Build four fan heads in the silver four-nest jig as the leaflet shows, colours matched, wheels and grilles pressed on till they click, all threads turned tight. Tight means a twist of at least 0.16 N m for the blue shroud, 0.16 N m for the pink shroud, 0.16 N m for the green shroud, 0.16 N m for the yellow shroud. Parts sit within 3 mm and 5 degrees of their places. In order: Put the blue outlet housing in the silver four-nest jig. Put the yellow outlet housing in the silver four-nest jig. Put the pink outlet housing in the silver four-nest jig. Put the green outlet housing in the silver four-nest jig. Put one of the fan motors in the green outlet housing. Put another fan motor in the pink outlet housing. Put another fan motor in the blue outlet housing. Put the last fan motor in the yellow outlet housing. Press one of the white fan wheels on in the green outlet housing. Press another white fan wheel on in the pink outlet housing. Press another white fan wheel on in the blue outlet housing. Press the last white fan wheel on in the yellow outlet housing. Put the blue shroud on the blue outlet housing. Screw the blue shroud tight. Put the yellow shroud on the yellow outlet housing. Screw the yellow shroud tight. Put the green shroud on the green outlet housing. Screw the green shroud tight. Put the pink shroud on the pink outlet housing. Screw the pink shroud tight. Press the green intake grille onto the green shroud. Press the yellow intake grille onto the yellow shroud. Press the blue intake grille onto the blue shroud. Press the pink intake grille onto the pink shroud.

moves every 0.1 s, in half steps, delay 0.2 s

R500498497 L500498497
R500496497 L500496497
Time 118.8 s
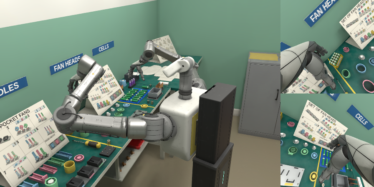C523 R486651673500600500421500561104t509490633i525612635m507613635r489613631e584635677 L406641586500600500579500439104t509510633i525388635m507387635r489387631e412633493

R500488497e496492501 L502490499e500492503
R503478498e496482501 L503478498e500482503
R503468498e497472500 L502468496e500474503
R502462496e494466499 L502462496e500468503
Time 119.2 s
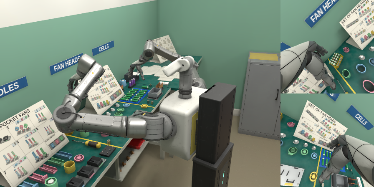C523 R486649673500600500421500561104t509490633i525612635m507613635r489613631e583634677 L406639587500600500579500439104t509510633i525388635m507387635r489387631e412632493

R500452497e493462500 L500454497e501460504
R500450497e493460500 L500452497e501458504
R500454497e493462500 L500454497e501460504
R500460497e496466501 L500460497e500464503
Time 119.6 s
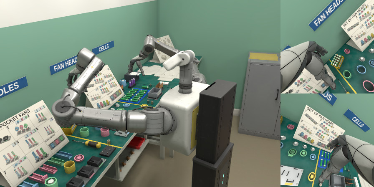C523 R486640673500600500421500561104t509490633i525612635m507613635r489613631e583627676 L406630586500600500579500439104t509510633i525388635m507387635r489387631e412625494

R500462497e496464501 L500462497e500464503
R500460497e496462501 L502460499e500462503
R502456499e496460501 L503456498e500460503
R503452498e496458501 L502452496e501458504
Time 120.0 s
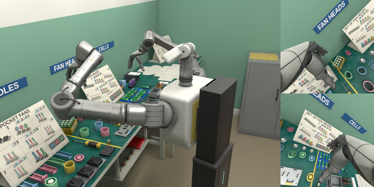C523 R486630673500600500421500561104t509490633i525612635m507613635r489613631e583616676 L406620586500600500579500439104t509510633i525388635m507387635r489387631e412613494

R502454496e496460501 L500454497e500460503
R500456497e494460499 L500456497e500460503
R500462497e496464501 L500462497e500466503
R500460497e496464501 L500462497e500464503
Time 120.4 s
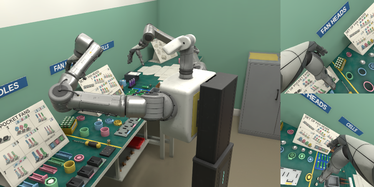C523 R486622673500600500421500561104t509490633i525612635m507613635r489613631e583608676 L406612586500600500579500439104t509510633i525388635m507387635r489387631e412606494

R500456497e494462499 L502458499e500460503
R502460496e494466499 L503460498e500466503
R503464498e496470501 L502464496e500470503
R502464499e496468501 L500466497e500468503
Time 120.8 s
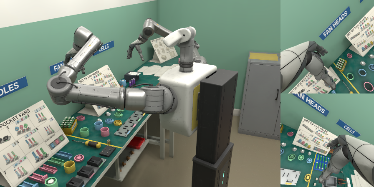C523 R486612673500600500421500561104t509490633i525612635m507613635r489613631e583598676 L406602586500600500579500439104t509510633i525388635m507387635r489387631e412595494

R500462497e496466501 L500462497e500466503
R500460497e493464500 L502460496e500464503
R500458497e496462501 L502458496e500462503
R502458496e496462501 L502458496e500462503
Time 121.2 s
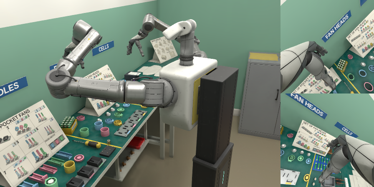C523 R486605673500600500421500561104t509490633i525612635m507613635r489613631e583592676 L406595586500600500579500439104t509510633i525388635m507387635r489387631e412590494

R502456496e496462501 L500456497e501460504
R500460497e494464499 L502460499e499464506
R500462497e496466501 L502464499e500466503
R502466499e496468501 L500468497e498468501
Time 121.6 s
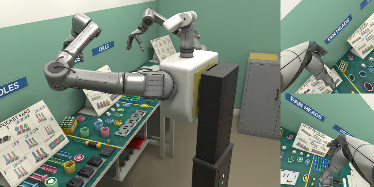C523 R486595673500600500421500561104t509490633i525612635m507613635r489613631e583581676 L406585586500600500579500439104t509510633i525388635m507387635r489387631e412579494

R503474498e498472501 L502474496e500474500
R502484496e497484500 L502484496e498486501
hold
hold
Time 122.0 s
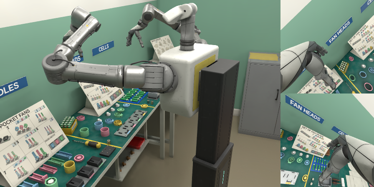C523 R486590673500600500421500561104t509490633i525612635m507613635r489613631e584575676 L406581586500600500579500439104t509510633i525388635m507387635r489387631e412573493

hold
hold
hold
B500499501
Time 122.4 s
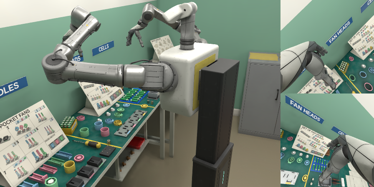C523 R486590673500600500421500561104t509490633i525612635m507613635r489613631e584575677 L406580586500600500579500439104t509510633i525388635m507387635r489387631e412573493

B503493503
B507484508
B511474513
B515464517
B518456521
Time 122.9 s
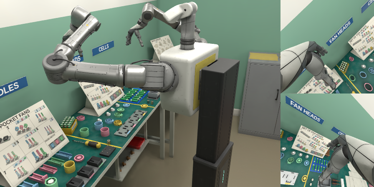C523 R485589674500600500420500560104t509490633i525612635m507613635r489613631e583574680 L406580586500600500580500440104t509510633i525388635m507387635r489387631e413573495

B521450524
B524445527
B526441529
B526440530
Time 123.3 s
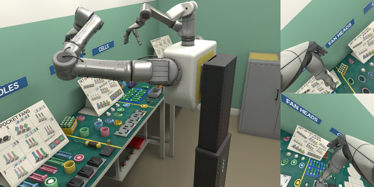C523 R481590690500600500416500555104t509490633i525612635m507613635r489613631e578575701 L407580598500600500584500445104t509510633i525388635m507387635r489387631e420573505

B526440529
B525442528
B523446527
B521451524
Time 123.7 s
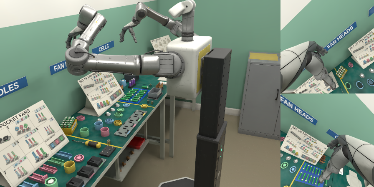C523 R472590710500600500412500547104t509490633i525612635m507613635r489613631e568575729 L407580611500600500588500453104t509510633i525388635m507387635r489387631e428573520

B518457520
B514466517
B510475512
B506485507
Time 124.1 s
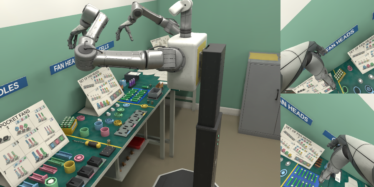C523 R464590726500600500409500540104t509490633i525612635m507613635r489613631e558574752 L406580623500600500591500460104t509510633i525388635m507387635r489387631e434573533

hold
hold
hold
hold
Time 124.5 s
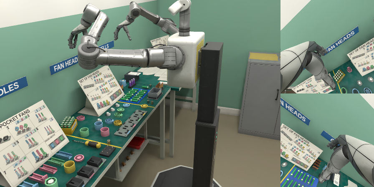C523 R461590731500600500408500538104t509490633i525612635m507613635r489613631e554574759 L406580627500600500592500462104t509510633i525388635m507387635r489387631e436573537

hold
hold
hold
hold
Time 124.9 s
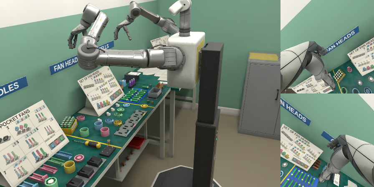C523 R461590731500600500408500538104t509490633i525612635m507613635r489613631e554574759 L406580626500600500592500462104t509510633i525388635m507387635r489387631e436573538

hold
hold
hold
Li498500500m499510500r500504501
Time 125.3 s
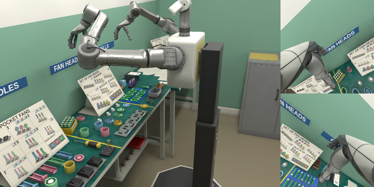C523 R461590731500600500408500538104t509490633i525612635m507613635r489613631e554574759 L406580626500600500592500462104t509510633i525388635m507387635r489387631e436573538

Li495500500m498537491r499525499
Li493500500m499558467r499561478
Li494500500m501549451r500562450
Lr502536445
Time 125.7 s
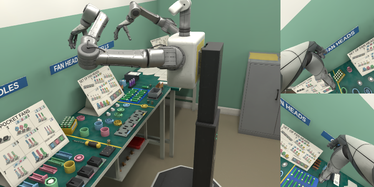C523 R461590731500600500408500538104t509490633i525612635m507613635r489613631e554574759 L406580626500600500592500462092t509510633i521388635m505416630r488406631e436573538

Lm501506483
Lm501502493r501499489
Lm500501494r500500496
Lm500500496r500500498
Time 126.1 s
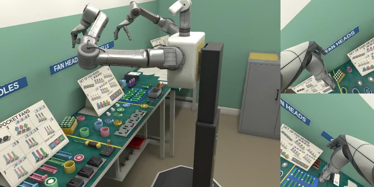C523 R461590731500600500408500538104t509490633i525612635m507613635r489613631e554574759 L406580626500600500592500462073t509510633i517388634m506453585r489456574e436573538

hold
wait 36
R505504504500514500500 L508518497500502500500t501496500i500507501e503498490
R509512508500532500500 L513542497500504500500t501493501i499510501e506500475
R511518511500552500500 L518568497500508500500t502490501i500511501
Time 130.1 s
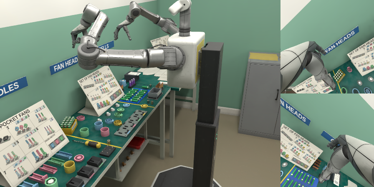C523 R461590731500600500408500538104t509490633i525612635m507613635r489613631e554574759 L406580626500600500592500462073t509510633i517388634m506453581r489456572e436573538

R514522515500570500500 L522590496500512500500t502490500i500510500
R513524517502580499500e471466489 L525604496502516499500t502490500i500510500
R513524517502586499500e467444483 L526610498502516499500t502490500i500505500
R515524519502588499500e460440478 L528612496500516500500t501496500i500504500
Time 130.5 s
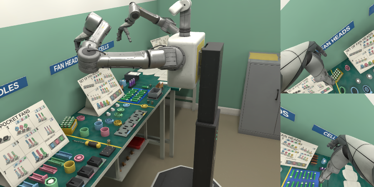C523 R464595735500600499433501575104t509490633i525612635m506613635r489613631e551571758 L410598626500600499589500455053t511497634i516403635m506453581r489456572e437581530

R516526521502588499500e456444476 L530610497500516500500t501496500e510584480
R519526521502588499500e454450473 L529610498502514499500t500493500i500509500m500500499r500500499
R517526522502588499500e456444469 L528612501502514499500t500501500i500501500r500501500
R516526521502586499500e454440463 L530612500500516500500t500498500i500503500r500501500
